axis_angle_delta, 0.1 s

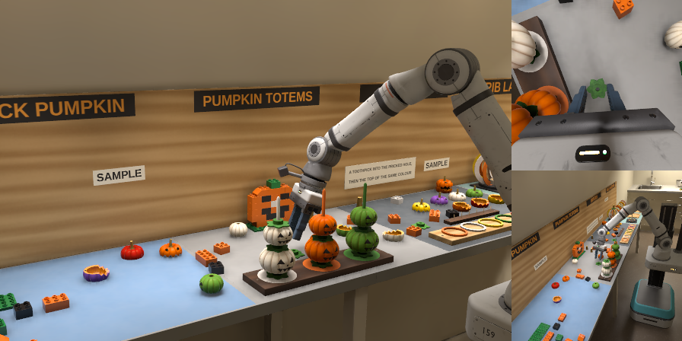R 338 -512 863, 33 -10 -94, -27 -96 1, 38. Base. Camera 1152 578 1334, -52 -82 -22, -84 54 1

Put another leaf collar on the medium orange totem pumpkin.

position: 0.0 0.0 -2.5; rotation: 1.00 0.03 0.02 0.4
base: 0.0 0.0 0.0
